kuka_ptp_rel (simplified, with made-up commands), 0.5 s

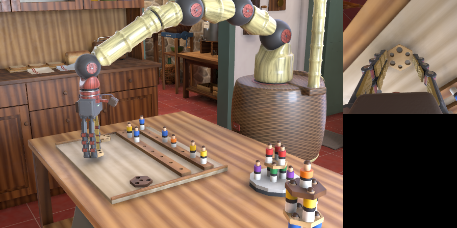R joints -12 62 15 42 0 61 40, 828 174 50, 0 1 -100, -46 -89 -1, 57. Torso joints 268. Base. Camera 982 1478 537, -30 -91 -28, -95 32 -2

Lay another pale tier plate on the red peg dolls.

PTP_REL {A1 -5.21, A2 -13.96, A3 6.27, A4 13.16, A5 -0.61, A6 -5.46, A7 4.31}
GRIP(47.7)
